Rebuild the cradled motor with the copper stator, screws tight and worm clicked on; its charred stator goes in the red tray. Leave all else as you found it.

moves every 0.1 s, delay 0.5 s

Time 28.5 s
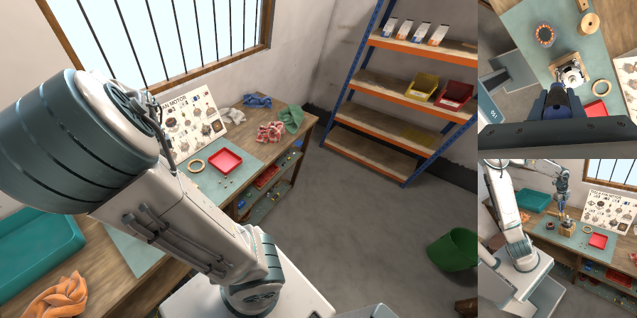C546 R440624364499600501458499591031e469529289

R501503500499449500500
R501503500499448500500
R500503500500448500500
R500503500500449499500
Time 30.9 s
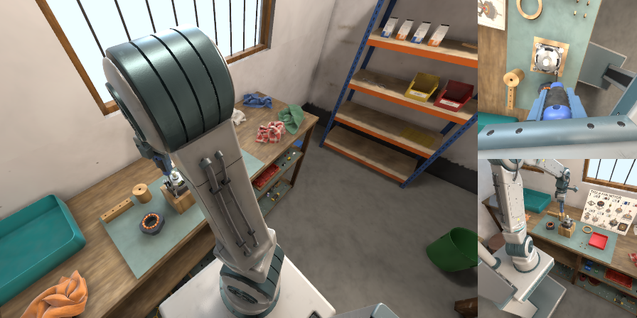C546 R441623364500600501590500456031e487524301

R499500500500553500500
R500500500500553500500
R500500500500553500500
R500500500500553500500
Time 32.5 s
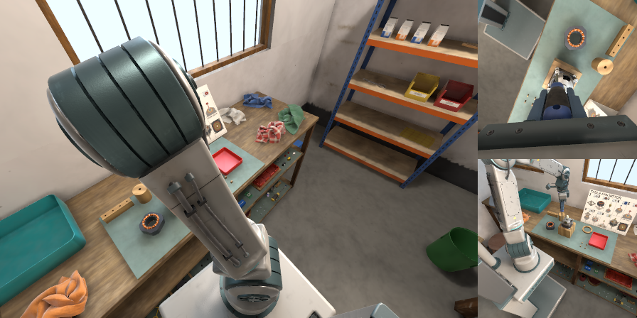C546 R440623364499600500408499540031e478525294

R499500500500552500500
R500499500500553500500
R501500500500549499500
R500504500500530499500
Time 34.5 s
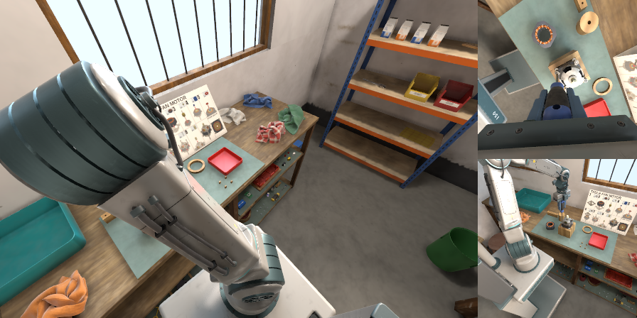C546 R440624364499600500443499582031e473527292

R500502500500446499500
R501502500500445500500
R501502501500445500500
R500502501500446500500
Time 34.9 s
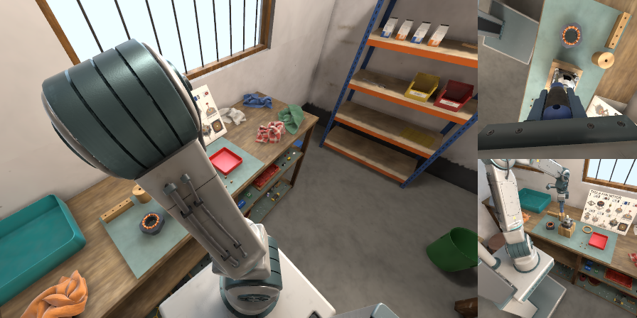C546 R440624364499600500400499506031e479525295

R500502501500446500500
R500502500500445500500
R500502500501445500500e502500502
R500502500501446500500
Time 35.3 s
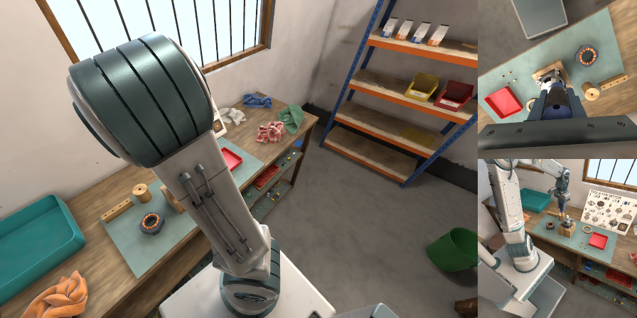C546 R440624363499600500420499440031e482524298

R500502501500446500500
R500502501500445500500
R500502501500445500500
R500502500500446500500
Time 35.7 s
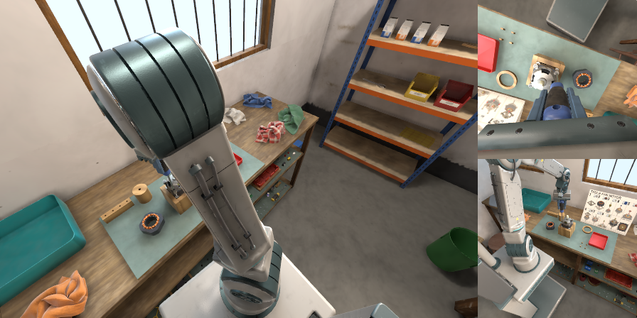C546 R440624364500600500488500401031e484524300

R500501501500449501500
R500498501500468501500
R500494500500492500500
R500494500500519500500
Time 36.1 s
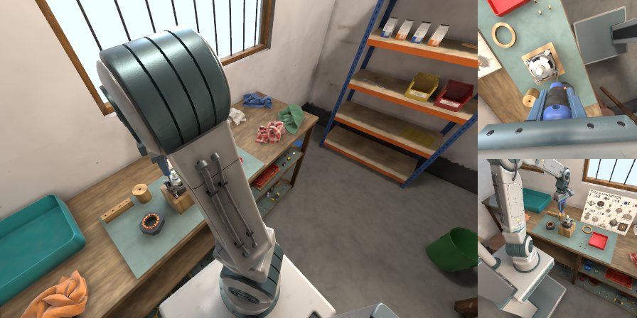C546 R440624364500600500563500423031e486524301

R501497500500541500500
R500499500500551500500e496500495
R500500500500553500500
R500500499500553500500
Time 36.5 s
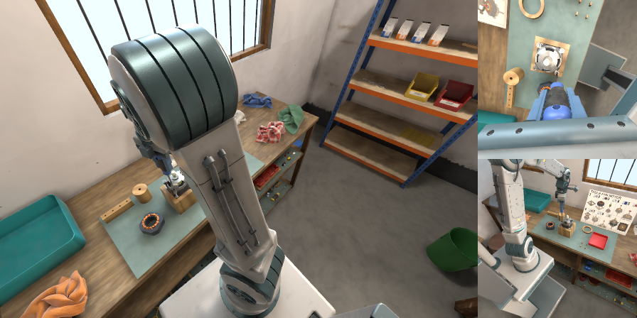C546 R441623364500600500591500459031e488523302

R500500500500553500500
R500500500500553499500
R500500500500553499500
R500500500500553500500
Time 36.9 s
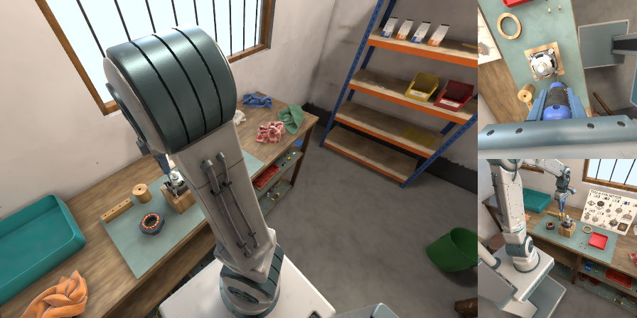C546 R441622364499600500543500410031e487524300

R500499500500552500500e494501495
R500499500500552500500
R499500500500553500500
R500500500500553500500
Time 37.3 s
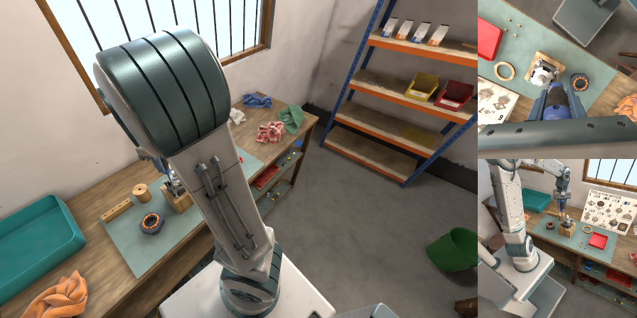C546 R441622364500600500456500410031e485524299

R500500500500553500500
R500500500500553500500
R500500500500553500500e490502492
R500500500500553500500
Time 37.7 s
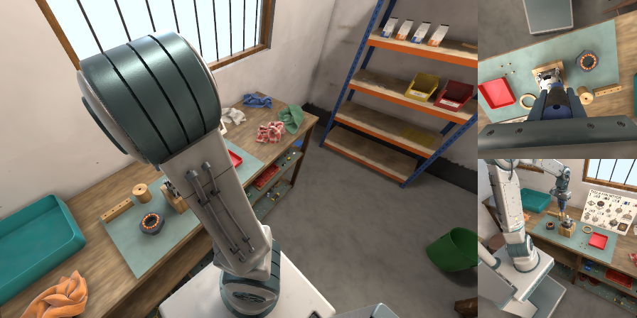C546 R441622364499600500409499459031e483524298

R500500500500553500500
R500500501500553500500
R500499501500553500500
R500499500500552499500
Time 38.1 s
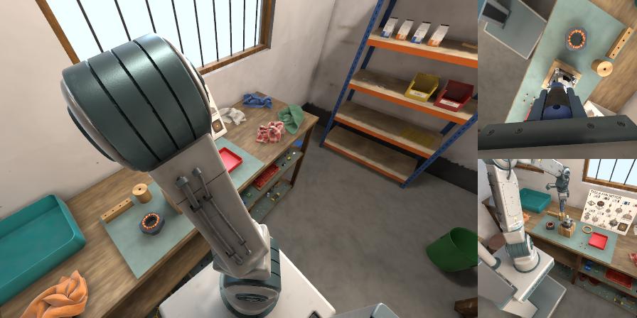C546 R440622364499600500407499537031e480525295

R500500500500552499500e481508487
R501500500501553500500
R500501500501549500500
R501504500500531500500
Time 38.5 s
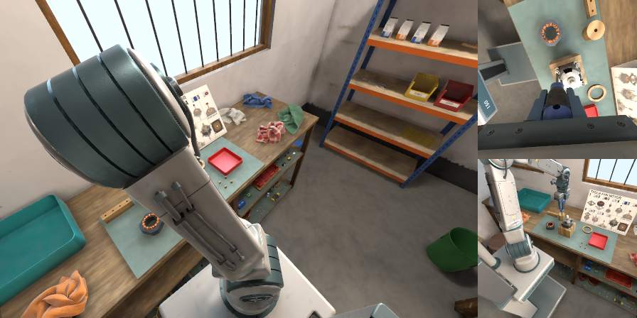C546 R440622364499600500472500596031e475526292

R500507500
R501505500
R501502500500500500500
R500502500
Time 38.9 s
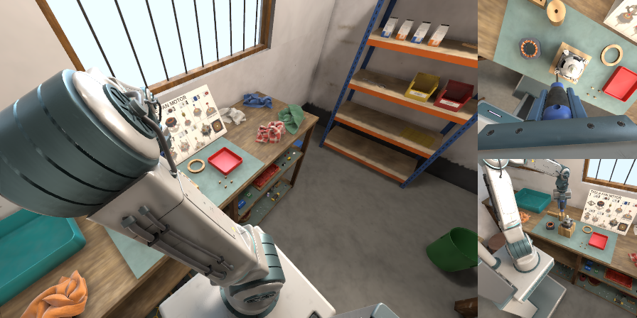C546 R441622364500600501538500593031e467530287

hold
R500502500500496499500
R500502500500477500500
R499502500500457500500
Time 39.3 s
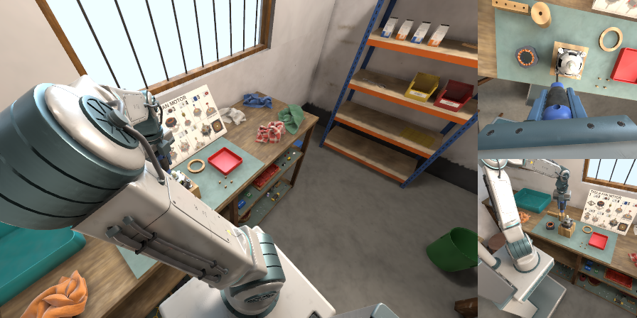C546 R441624364499600501547500588031e465531286

R500502500499447500500
R500502500499445500500
R500502499500445500500e514494510
R500502499500446500500
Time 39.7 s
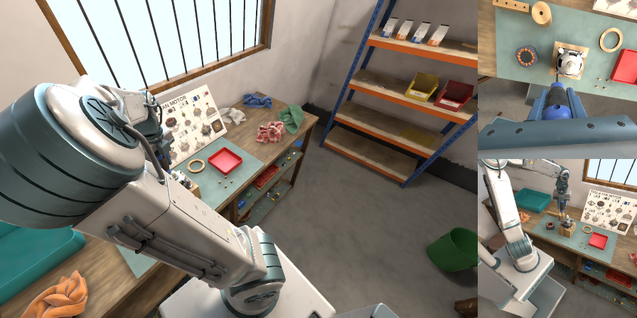C546 R440624364500600501535499594031e467530288

R500502500500446500500
R500502500499445500500
R501502500499445500500
R500502500500445500500
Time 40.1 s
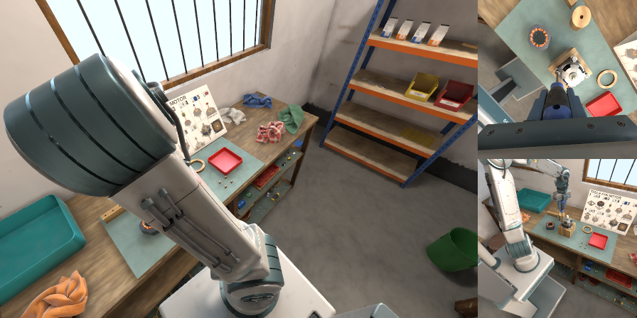C546 R440624364499600501457499590031e474527292

R500502500500445500500
R500502500500445500500
R500502500500446500500
R500502500500446500500e503500502
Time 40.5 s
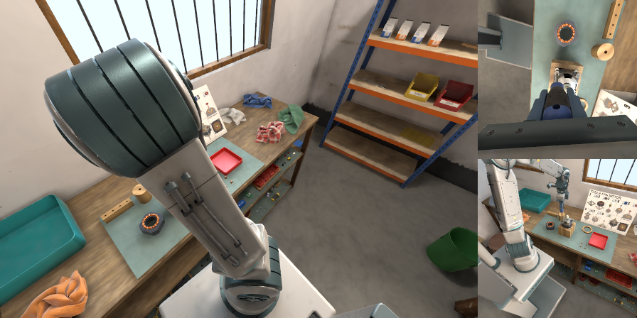C546 R440624364499600500405499532031e480525296

R500502500500445500500
R500502500500445500500
R500502500500445500500
R500502500500445500500
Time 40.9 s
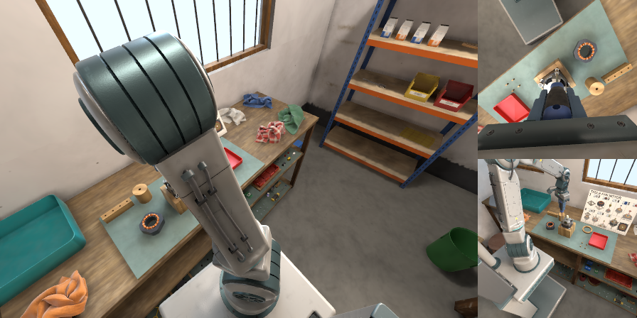C546 R440624364499600500411499454031e483524299

R500502500500445500500
R500502501500446500500
R500502501500446501500
R500502500500445501500
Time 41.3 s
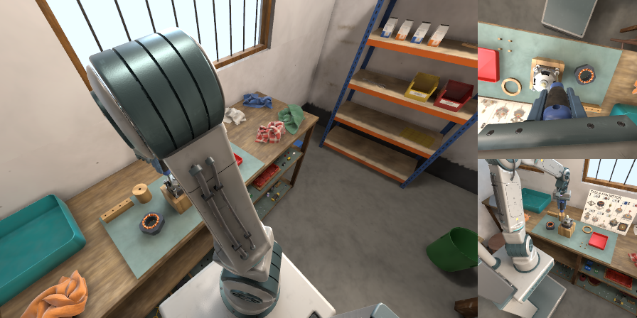C546 R440624364500600500472500404031e485524300

R500502500500445500500
R500501500500449500500e500500500
R500498500500468500500
R500494500500491500500
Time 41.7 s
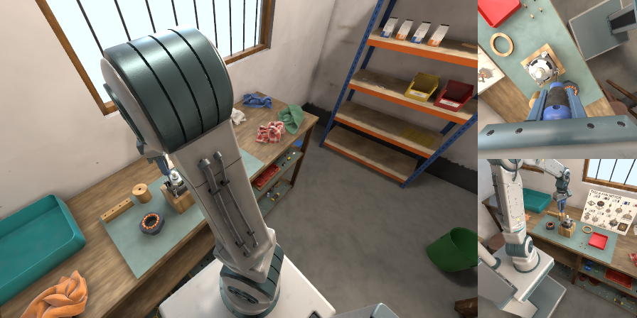C546 R440624364500600500550500413031e487524302

R500494500500519500500
R501497500500542500500
R500499500500551500500
R500500500500552500500
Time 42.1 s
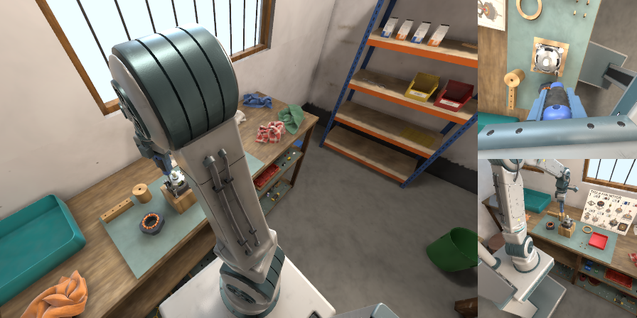C546 R441623364500600501593500463031e488524302

R500500500500553500500
R500500500500553500500
R500500500500553500500
R500500500500553500500
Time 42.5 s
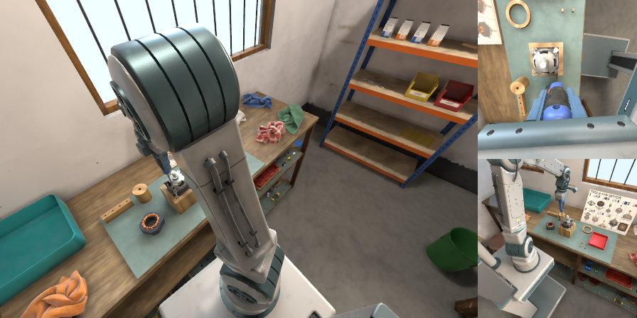C546 R441622364500600500556500417031e488523301

R500500500500553500500
R500499500500553500500e494501495
R500499500500552500500
R499500499500552500500
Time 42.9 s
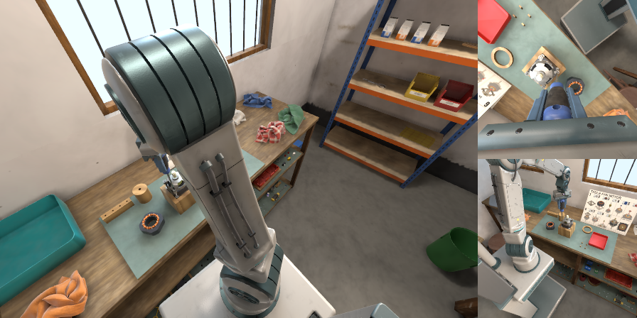C546 R441622364499600500489500401031e487524300

R500500500500553500500
R500500500500553500500
R500500500500553500500
R500500500500553500500
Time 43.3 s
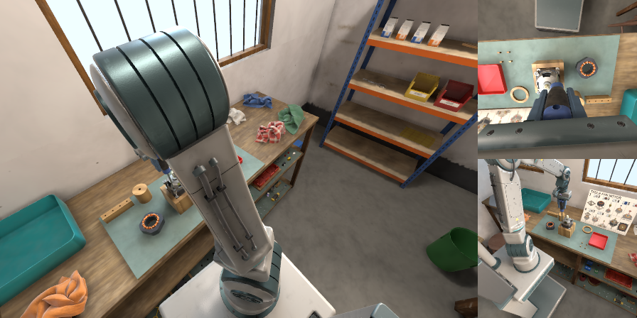C546 R440622364499600500416499446031e485524299

R500499501500553500500e490502494
R500499501500553500500
R500500500500553500500
R501500500500553500500
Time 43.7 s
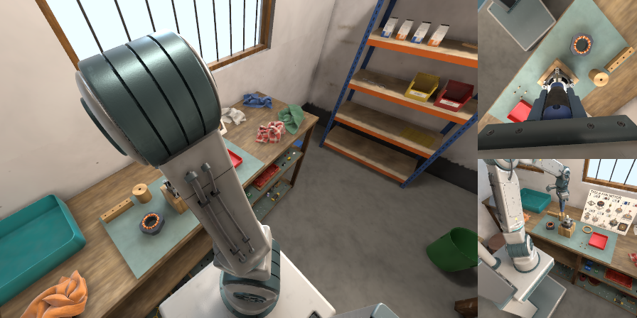C546 R440622364499600501401499513031e483524297

R501500500500553500500
R500500500500553500500
R500500500500552500500e482507488
R500500500500549500500
